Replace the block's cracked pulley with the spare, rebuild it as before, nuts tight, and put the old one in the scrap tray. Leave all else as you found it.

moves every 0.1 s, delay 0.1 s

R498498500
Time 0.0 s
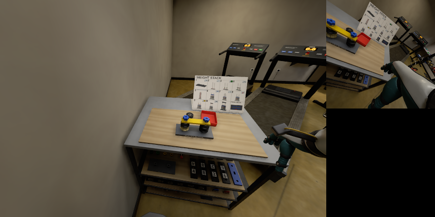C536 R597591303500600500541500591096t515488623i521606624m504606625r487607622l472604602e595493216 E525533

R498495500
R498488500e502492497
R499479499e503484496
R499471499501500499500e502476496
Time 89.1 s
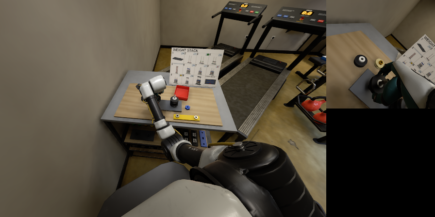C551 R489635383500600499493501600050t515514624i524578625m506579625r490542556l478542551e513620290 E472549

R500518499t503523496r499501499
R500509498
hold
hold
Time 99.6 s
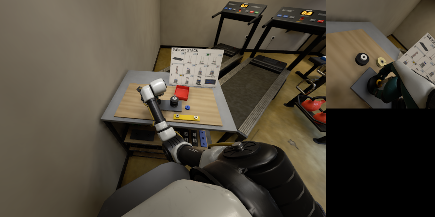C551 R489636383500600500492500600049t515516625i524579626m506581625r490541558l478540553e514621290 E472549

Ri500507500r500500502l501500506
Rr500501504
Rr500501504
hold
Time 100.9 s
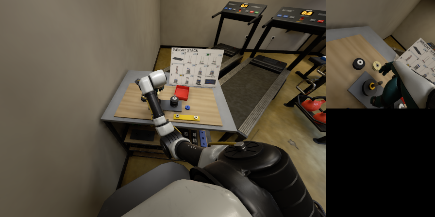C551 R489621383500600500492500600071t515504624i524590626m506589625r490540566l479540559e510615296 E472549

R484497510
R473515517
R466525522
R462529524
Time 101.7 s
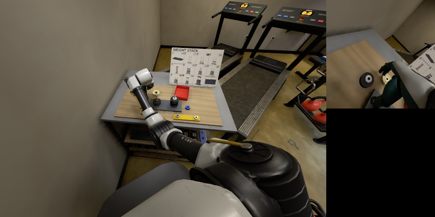C551 R468633397500600499492501600071t515504624i524590626m506589625r490540566l479540559e499604302 E472549

R491506504
hold
hold
hold
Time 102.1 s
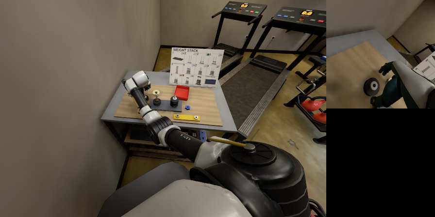C551 R465636399500600500493500600071t515504624i524590626m506589625r490540566l479540559e499603303 E472549

R499511499
R499524500
R499530499
R499523499
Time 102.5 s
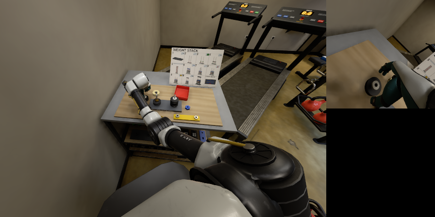C551 R465643400500600500492500600071t515504624i524590626m506590625r490540566l479540559e499603303 E472549

R500513498
hold
hold
hold
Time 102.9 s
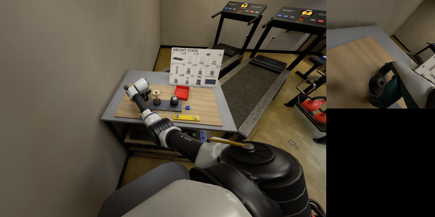C551 R465648400500600500493500600071t515504624i524590626m506589625r490540566l479540559e500604302 E472549

hold
Rt500512500i500489500m500488500
hold
Rt500511500i500489500m500489500
Rt500502500i500501500m500500499
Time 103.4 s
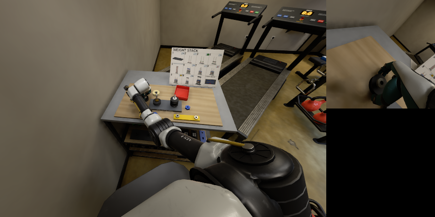C551 R465648400500600500493500600053t515512625i524580626m506580625r490540566l479540559e500604302 E472549

Rt500510499i499499500m500497499r500500498l500500498
Rt501518497i499495499m500493498r500500497
Rt501520497i499491499m500490498l500500497
Rt501521496i499488498m500486497r500500497
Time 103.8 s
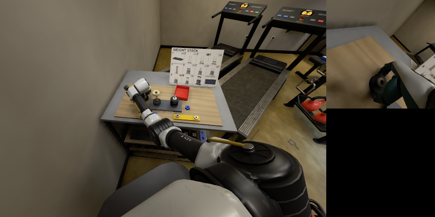C551 R465648400500600500493500600051t515515624i524581626m506581625r490540563l479540557e500604302 E472549

R499492499i499487498r500500497l501501498
R500482499l501501498
R501467498t501522496r500500497l501501498
R504456495
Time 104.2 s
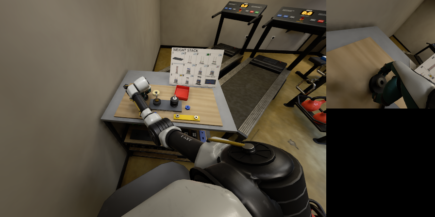C551 R465642399500600500493500600050t515514624i524579625m506580625r490540560l479541555e499604302 E472549

R509450491i499489499r500501497l500500498
R515448487
R523452483r500501498l500500498
R531459479
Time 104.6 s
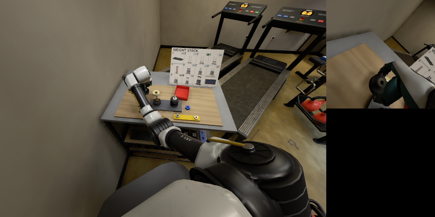C551 R471623395500600500493500600050t515514624i524579625m507579625r490541558l479541553e500604302 E472549

R536470475t502522496r499501498l500501498
R539479473
R535490475
R527499481
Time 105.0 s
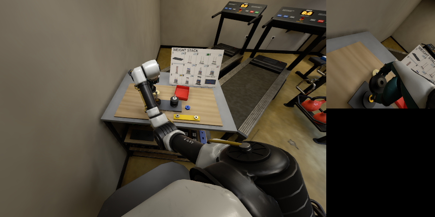C551 R485614386499600500492500600050t515514624i524579625m507579625r490542556l478542551e506611299 E472549

R516503488
R507502494
hold
hold
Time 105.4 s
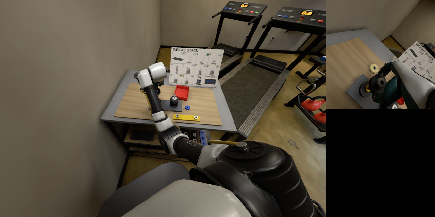C551 R489616383500600500492500600050t515514624i524579625m507579625r490542556l478542551e510614298 E472549

hold
R500498498
R500500498
R500502498
R500503498
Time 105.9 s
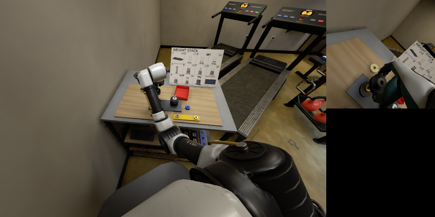C551 R489616383500600500492500600050t515514624i524579625m507579625r490542556l478542551e510614297 E472549

R500504498
R500504498
R499503499
hold
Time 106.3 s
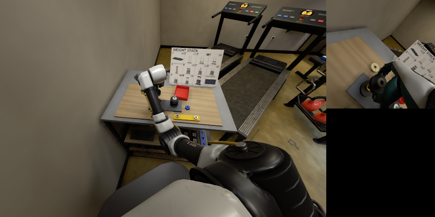C551 R489618383500600500492500600050t515514624i524579625m507579625r490542556l478542551e511615296 E472549

hold
R500498498
hold
R500499498
R500504499
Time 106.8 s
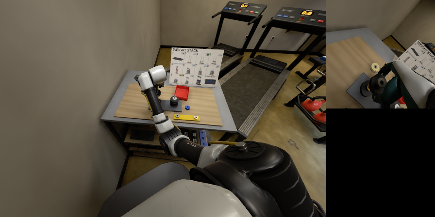C551 R489619383500600500492500600050t515514624i524579625m507579625r490542556l478542551e511615296 E472549

R499510499
R499512499
R499511498
R500514498
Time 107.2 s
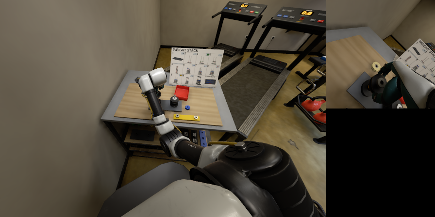C551 R489623383500600500492500600050t515514624i524579625m507579625r490542556l478542551e512617294 E472549

R500520498
R500519499
R500515499
R499507499
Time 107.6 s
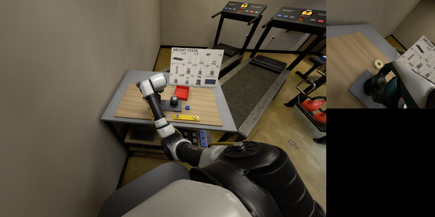C551 R489631383500600500492500600050t515514624i524579625m507579625r490542556l478542551e513619292 E472549

hold
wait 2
Rt501511499i499495500m500494499
Rt501500500i500499500m500499500
Rt500498500i500502500m500502500
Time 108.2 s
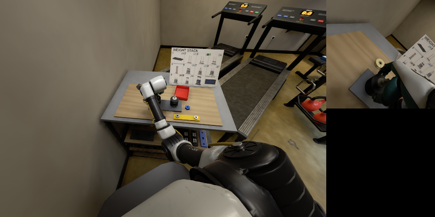C551 R489632383500600500492500600053t515512624i524580626m506580625r490542556l478542551e513620291 E472549

Rt500496500i500504500m500504500
Rt500491500i500510500m500510500r500499502l500499501
Rt500491500m500509500r500499506l501497503
Rt500494500m500506500r500499505l501498505
Rt500499500m500501500
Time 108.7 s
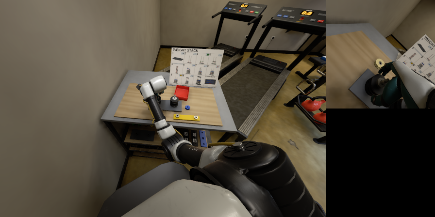C551 R489632383500600500492500600071t515504624i524589626m507589625r490541559l479540553e513620291 E472549

Rr500500502l500500502
Rr500500502l500500503
R500491499r500500502
R500477499r500500502l500500503
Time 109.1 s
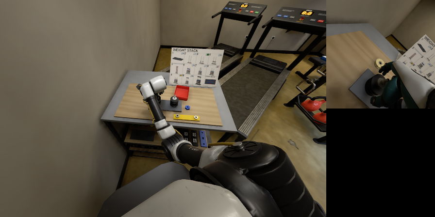C551 R489632383500600500492500600071t515504624i524590626m507590625r490541563l478539557e513619291 E472549

R500465499r500500502
R499459498r500500502
R503464495
R512473491500501499500r500500501l501500501
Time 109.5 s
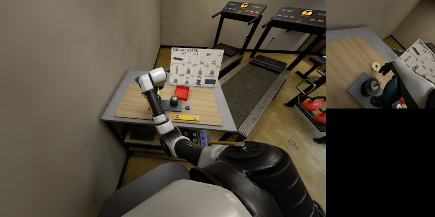C551 R490618383500600500492500600071t515504624i524590626m507590625r490541565l478539559e511615296 E472549

R526483484500503499500
R540489477500504500500
R549492472500504500500
R553496469500504500500
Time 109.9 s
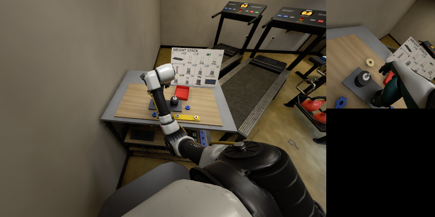C551 R504613375500600500497500600071t515504624i524590626m507590625r490541566l479539560e522619296 E472549

R553502469500504500500
R552507470500504500500
R548512472500504500500
R541516475500503500500
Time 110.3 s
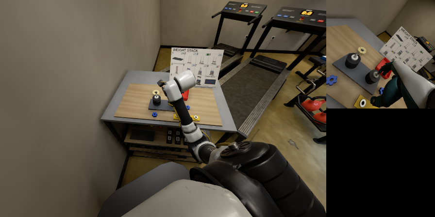C551 R525616364500600501503499600071t515504624i524590626m507590625r490541566l479539560e553623289 E472549

R535520478499503500500
R530529481499503500500
R526540483499504500500
R517544488500504500500
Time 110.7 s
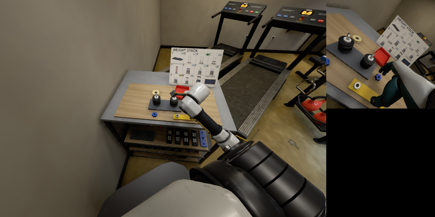C551 R538628356500600500507500600071t515504624i524590626m507590625r490541566l479539560e587611278 E472549

R508538493500503500500
R501523498
R499509500
hold
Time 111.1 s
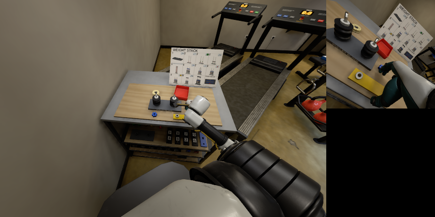C551 R540639354500600500510500600071t515504624i524590626m507590625r490541566l479539560e588614271 E472549

hold
hold
hold
hold
R497499501
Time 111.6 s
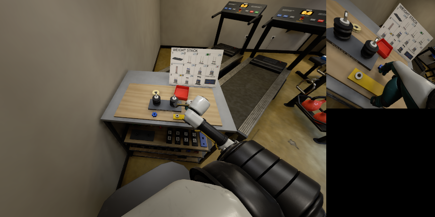C551 R540639354500600500510500600071t515504624i524590626m507590625r490541566l479539560e588614271 E472549

hold
hold
R498499500
hold
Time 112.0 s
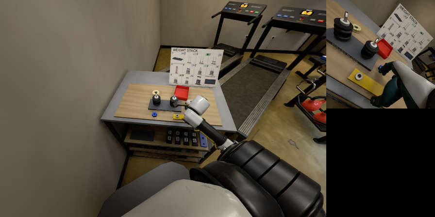C551 R540639355500600500510500600071t515504624i524590626m507590625r490541566l479539560e587615271 E472549

hold
R499510500t500505500i500496500m500495500
R499521500500499500500
R499526499t500505500m500495500
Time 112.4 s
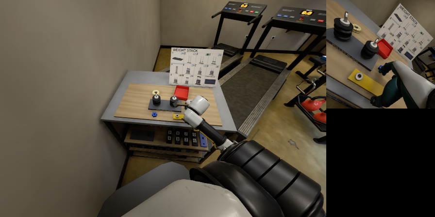C551 R540641355500600500509500600067t515506624i524588626m507587625r490541566l479539560e585617268 E472549

R498521499t500504500i500496500m500495500
R498512500t500504500i500496500
R499505500i500496500
Rt500505500m500498500l500500499
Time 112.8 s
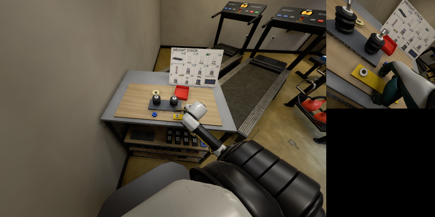C551 R540649355500600500509500600056t515511624i524583626m506582625r490541566l479539560e582620265 E472549

Rt499500500i499500500m500499500l500500499
Ri500499500m500501500l500500499
Rt500499500m500501500l500500501
Rt500506500i500495500m500494500l500500501
Rt500512500i500488500m500488500
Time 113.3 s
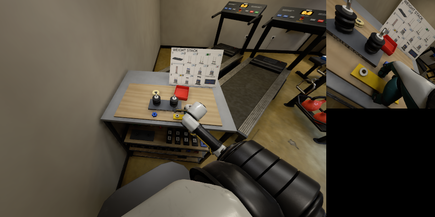C551 R540649355500600500509500600054t515512624i524581626m506581625r490541566l479539560e582620265 E472549

Rt500512500i500488500m500488500
Rt500504499i500497499m500498499l500500499
Rt501513497i499496499m500495498r500500498l500500498
Rt502525493i498490497m499490496r500500497l501500497
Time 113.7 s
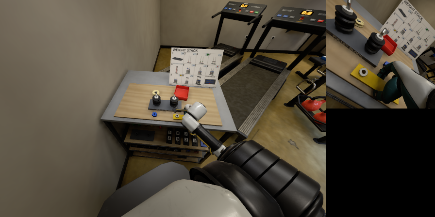C551 R540649355500600500509500600038t515520624i524573625m507573625r490541566l478539559e582620265 E472549

Rt503530491i498486497m499486495
Rt503528491r500500497l501501497
R498496500t503529491i499484496m500484495r500500497
R498486500l501500498
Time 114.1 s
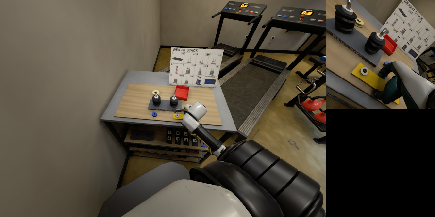C551 R540649355500600500509500600034t515523624i523573625m506572625r490541562l479540556e582620265 E472549

R497474501r500500497l500500498
R493459504l500500498
R488451508
R481448513t502530490r500501498l500501498
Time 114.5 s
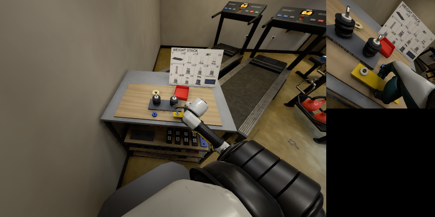C551 R539638356500600500509500600034t515523624i524572625m507572625r490541559l479540553e583617273 E472549

R474451519500501500500
R466459524
R461466528r500501498l500501499
R457473531
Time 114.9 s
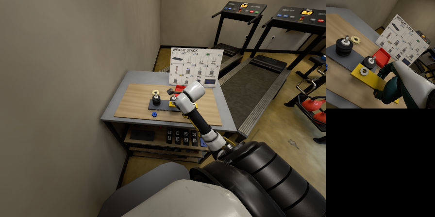C551 R528621363500600500510500600034t515523624i524572625m507572625r490541557l478541552e553624288 E472549

R456480532
R457487531
R460494529
R469502522
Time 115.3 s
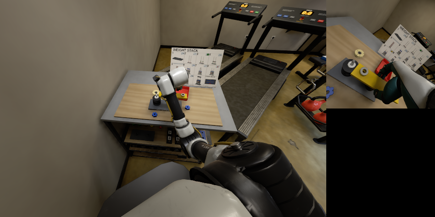C551 R512614376500600499510501600034t514523624i524572625m507572625r490542556l478542551e526619297 E472549

R479506514501501500500
R490505506
hold
hold
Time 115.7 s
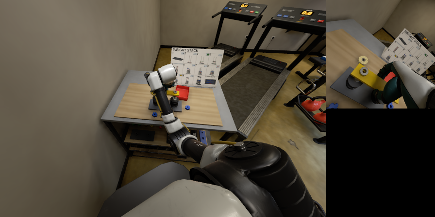C551 R505617382500600500510500599034t514523624i524572625m507572625r490542556l478542551e520617298 E472549

hold
hold
R500498498
R501498497
hold
